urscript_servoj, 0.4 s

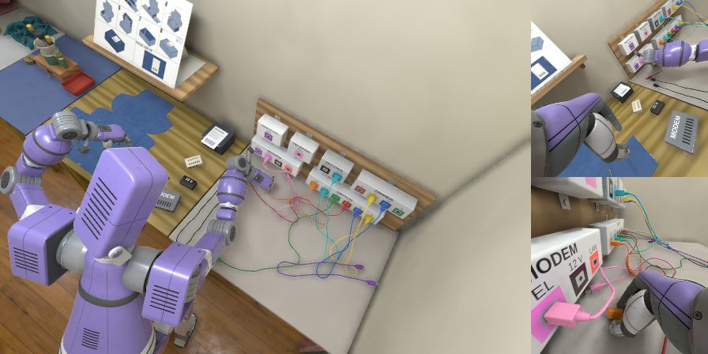R joints 73 7 -14 60 -33 -96 125, 658 -330 17, 48 -21 -85, -40 -92 0, 14, tips 16 27 125, 15 68 126, 6 43 74, -10 40 66. L joints 84 58 -22 122 82 -95 15, 459 220 264, 0 -1 -100, -82 57 -1, 15, tips 15 -25 124, 15 -68 125, 6 -43 75, -10 -40 67. Torso joints 386. Base. Camera -63 -382 1251, 51 5 -86, 27 -96 10
servoj([1.2823, 0.1214, -0.2387, 1.0489, -0.5676, -1.6776, 2.1773]) # right
rq_move(217) # right
set_thumb([0.016, 0.027, 0.125]) # right
set_index([0.015, 0.068, 0.126]) # right
set_middle([0.006, 0.043, 0.074]) # right
set_ring([-0.010, 0.040, 0.066]) # right
servoj([1.4710, 1.0208, -0.3785, 2.1325, 1.4392, -1.6495, 0.2575]) # left
rq_move(214) # left
set_thumb([0.015, -0.025, 0.124]) # left
set_index([0.015, -0.068, 0.125]) # left
set_middle([0.006, -0.043, 0.075]) # left
set_ring([-0.010, -0.040, 0.067]) # left
set_torso([0.386])
set_base([0.000, 0.000, 0.0000])

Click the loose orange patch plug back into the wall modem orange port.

servoj([1.2819, 0.1222, -0.2384, 1.0501, -0.5667, -1.6768, 2.1761]) # right
rq_move(255) # right
set_thumb([0.015, 0.037, 0.125]) # right
set_index([0.016, 0.058, 0.126]) # right
set_middle([0.006, 0.044, 0.074]) # right
rq_move(213) # left
set_thumb([0.015, -0.025, 0.125]) # left
set_index([0.016, -0.068, 0.126]) # left
set_middle([0.006, -0.043, 0.074]) # left
